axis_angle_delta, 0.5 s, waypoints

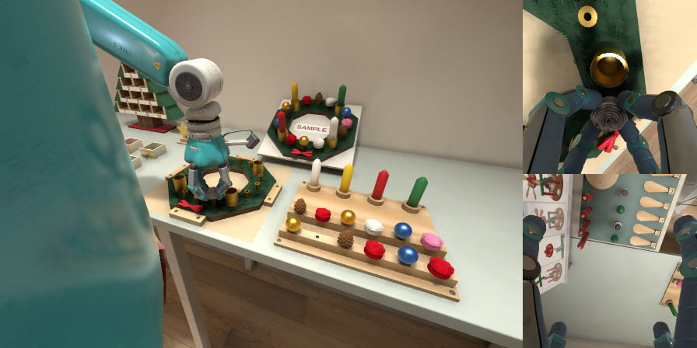R 520 -255 407, 0 0 -100, 0 100 0, 126, tips 0 -73 123, 72 0 123, 0 72 123, -72 0 123. L 250 452 43, 0 0 -100, 36 -93 0, 24, tips 0 18 123, 18 0 123, 0 -19 123, -19 0 122. Base. Head 57 31. Camera 125 75 314, 47 72 -51, 83 -55 0

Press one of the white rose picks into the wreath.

right position: 0.0 0.0 0.0; thumb: 0.0 0.0 0.0; index: 0.0 0.0 0.0; middle: 0.0 0.0 0.0
left position: 0.0 0.0 -1.0; gripper: 0.9; thumb: 0.0 -0.8 -0.4; index: -1.2 0.0 -0.6; middle: 0.0 1.2 -0.5; ring: 1.1 0.0 -0.5
base: 0.0 0.0 0.0
head: -0.1 0.0
